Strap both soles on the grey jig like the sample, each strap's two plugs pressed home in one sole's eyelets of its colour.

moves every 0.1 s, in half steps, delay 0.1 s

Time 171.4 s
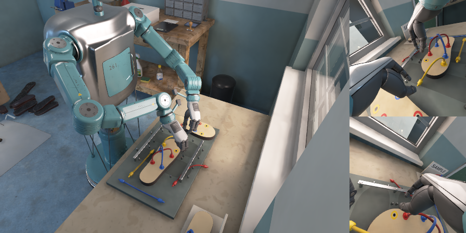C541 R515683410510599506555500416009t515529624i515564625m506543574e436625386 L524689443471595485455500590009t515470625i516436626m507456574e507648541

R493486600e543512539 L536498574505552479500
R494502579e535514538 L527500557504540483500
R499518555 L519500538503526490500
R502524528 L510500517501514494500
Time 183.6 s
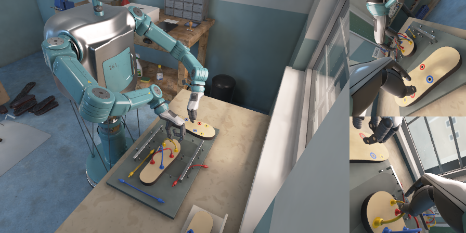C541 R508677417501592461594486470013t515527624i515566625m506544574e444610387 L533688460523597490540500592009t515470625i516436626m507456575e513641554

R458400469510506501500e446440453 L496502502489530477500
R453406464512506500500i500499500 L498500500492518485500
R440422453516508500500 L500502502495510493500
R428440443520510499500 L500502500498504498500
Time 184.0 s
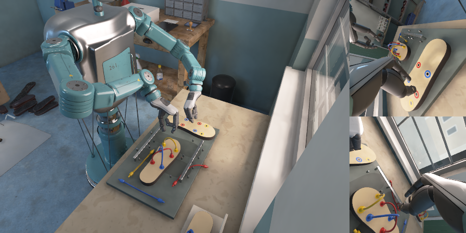C541 R500660411500595468593488466012t515528624i515565625m506544574e434601379 L533688460532593480554500584009t515470625i516436626m507456575e513641557

R417464434522512499500
R415488432522512499500e363492467
R415516432522512499500
R419540436522510497500
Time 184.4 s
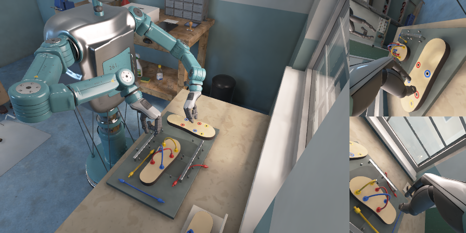C541 R481655396499599486590494456012t515528624i515565625m506544574e401598369 L533688460532592479554500584009t515470625i516436626m507456575e513641557

R428564445518510498500
R440580453516508498500
R451594462514506498500
R457598467510506499500
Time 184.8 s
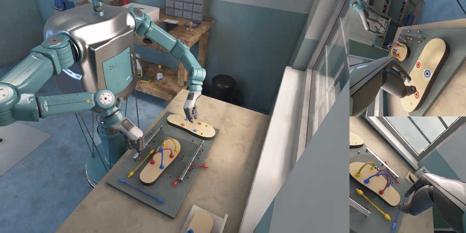C541 R468670387501600498587498450012t515528624i515565625m506544574e381603371 L533689460532593479554500584009t515470625i516436626m507456575e513641557

R469590476508504499500
R480576484
R491552493502502500500
R498532498
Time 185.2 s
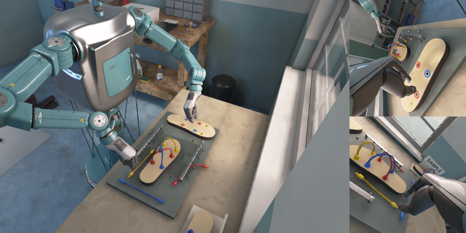C541 R463686383501600502586500449012t515528624i515565625m506544574e379606371 L533689460532593479554500584009t515470625i516436626m507456575e513641557

R500514500
hold
hold
R502518504
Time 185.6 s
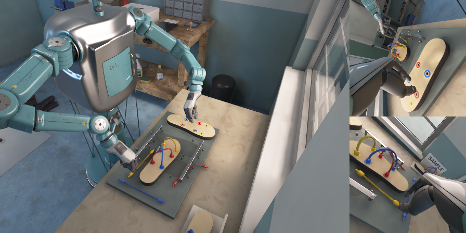C541 R463688383501600502586500448012t515528624i515565625m506544574e380607371 L533689460532592479554500584009t515470625i516436626m507456575e513641557

R503536508e526510497
R503546506 L500500500
R502540502
R500530502
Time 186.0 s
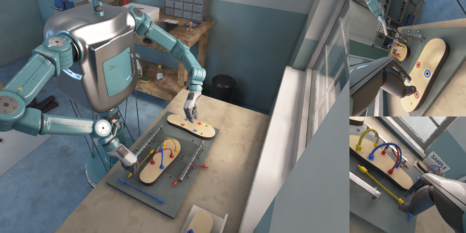C541 R463696384501600502586500448012t515528624i515565625m506544574e385609371 L533689460532593479554500584009t515470625i516436626m507456575e513641557

R500518502
hold
hold
R500500500
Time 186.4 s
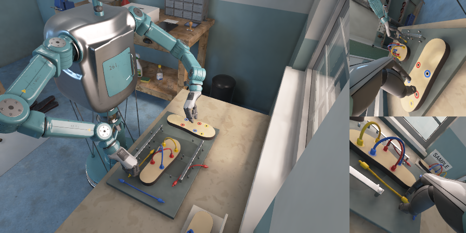C541 R463699384501600502586500448012t515528624i515565625m506544574e386610371 L533688460532593479554500584009t515470625i516436626m507456575e513641557

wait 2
R500502500t499505500i500495500
hold
Rt500505500
Rt500505500i501494500
Rt500505500i501494500
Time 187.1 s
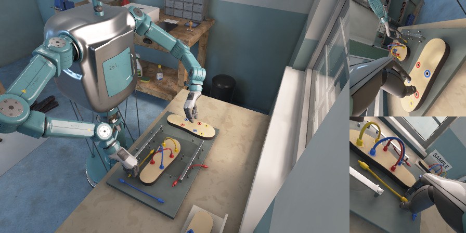C541 R464699384501600502586500448004t515533625i515562626m506544574e386610371 L533688460532593479554500584009t515470625i516436626m507456575e513641557

Rt500505500i501493500
Rt500505500i501491499
Rt500502499i501493498
Rt501506498i502490497m500500498
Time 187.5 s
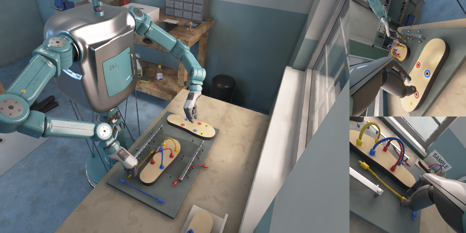C541 R464698384501600501586500448001t515536625i515560627m506544574e386610371 L533688460532593479554500584009t515470625i516436626m507456575e513641557

R498502500t501509497i502489496m500500497
R498496502t501509497m500500497
R498486502t501510497i502489497m500500497
R500474500m500500497
